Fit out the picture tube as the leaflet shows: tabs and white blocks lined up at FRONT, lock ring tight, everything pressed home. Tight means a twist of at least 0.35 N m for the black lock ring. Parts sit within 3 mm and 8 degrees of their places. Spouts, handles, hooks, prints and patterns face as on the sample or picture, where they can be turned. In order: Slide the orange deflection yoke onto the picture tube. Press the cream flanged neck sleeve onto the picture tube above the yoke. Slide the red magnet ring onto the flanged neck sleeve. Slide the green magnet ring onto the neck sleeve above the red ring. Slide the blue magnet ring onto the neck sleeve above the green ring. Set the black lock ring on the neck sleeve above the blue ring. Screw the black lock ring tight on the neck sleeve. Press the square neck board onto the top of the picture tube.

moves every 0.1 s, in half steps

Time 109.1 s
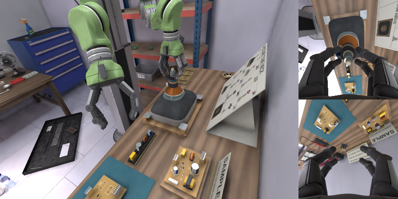C536 R471563327516585449596500529060t518462647i518538647m482538647r482462647e443554420 L517578408501600500583500444035t518526647i518475647m482474647r482526647e502531482

L500498503499388502500
L500498503500388500500
L500498503500396500500
L499498502500436500500
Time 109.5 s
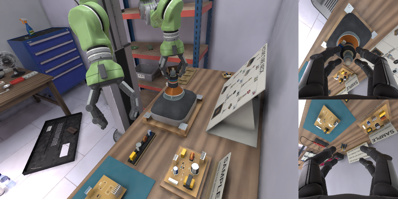C536 R472563327516585449596500529060t518462647i518538647m482538647r482462647e443554420 L517578407500600500597500523035t518526647i518475647m482474647r482526647e502527483

L500500503500478500500
hold
hold
Lt500497500i500503500m500503500r500497500
Lt500491500i500509500m500509500r500491500
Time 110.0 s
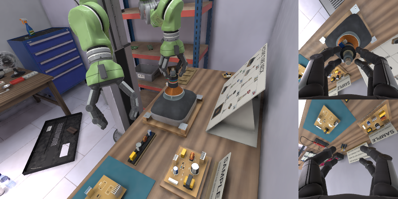C536 R472563327516585449596500529060t518462647i518538647m482538647r482462647e443554420 L517578407500600500595500532034t518525647i518475647m482475647r482525647e502527483

Lt500490500i500509500m500509500r500490500
Lt500493498i500510497m500510497r500490497
Lm500506497
Lt500492497i500514496m500510497r500491497
Lt500492498i500512497m500510498r500490497
